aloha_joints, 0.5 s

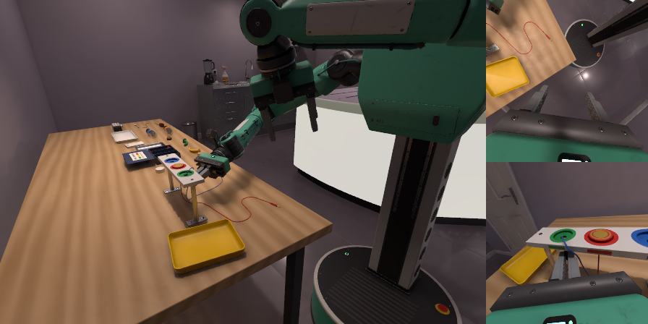R joints 19 60 -38 104 -2 -16 63, 678 -365 99, 93 27 -25, 28 -96 0, 6. L joints 101 3 -93 64 -62 103 -73, 590 -63 301, -34 4 -94, -64 72 26, 75. Torso joints 642. Camera 981 258 432, -58 -72 -37, -77 63 -3
[1.768, 0.045, -1.625, 1.125, -1.084, 1.802, -1.269, 0.68, 0.338, 1.042, -0.655, 1.808, -0.028, -0.281, 1.096, 0.05, 0.642]

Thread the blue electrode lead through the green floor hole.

[1.707, -0.032, -1.644, 0.951, -0.980, 1.815, -0.992, 0.59, 0.665, 1.265, -1.047, 2.028, 0.470, -0.602, 0.935, 0.00, 0.641]
